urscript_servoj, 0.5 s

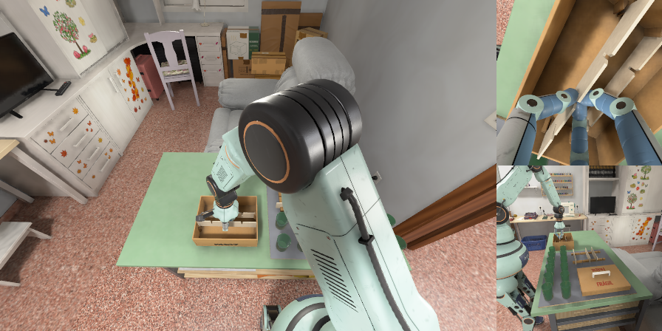R joints -41 37 114 1 26 37, 326 312 884, -4 4 -100, 100 5 -4, 0, tips 0 -10 146, 5 4 146, -6 4 145. Torso joints 320. Base. Camera 45 214 1567, 64 4 -77, 6 -100 0
servoj([-0.7196, 0.6498, 1.9858, 0.0256, 0.4558, 0.6425])
rq_move(255)
set_thumb([0.000, -0.010, 0.146])
set_index([0.005, 0.004, 0.146])
set_middle([-0.006, 0.004, 0.145])
set_torso([0.320])
set_base([0.000, 0.000, 0.0000])

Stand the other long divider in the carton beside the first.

servoj([-0.7249, 0.6483, 1.9974, 0.0256, 0.4451, 0.6475])
rq_move(246)
set_thumb([0.000, 0.006, 0.137])
set_index([-0.012, -0.006, 0.133])
set_middle([0.011, -0.007, 0.133])
